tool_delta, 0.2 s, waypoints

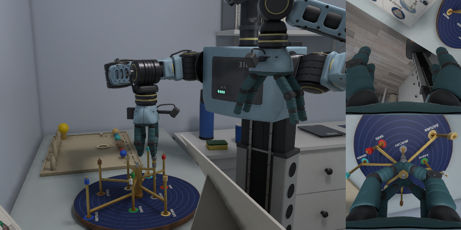R -73 291 888, 0 100 0, -10 0 -99, 0, tips 19 -5 130, 19 6 130, -19 6 131, -19 -4 131. L 205 141 698, 0 100 0, -70 0 71, 112, tips 19 66 131, 19 -66 131, -19 -66 131, -19 66 131. Base. Camera 448, 0 21 98, 100 0 0

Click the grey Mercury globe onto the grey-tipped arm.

R500500509500500500500t500518490i500474483m500473483r500527482 L500500500500500500500 B500500500
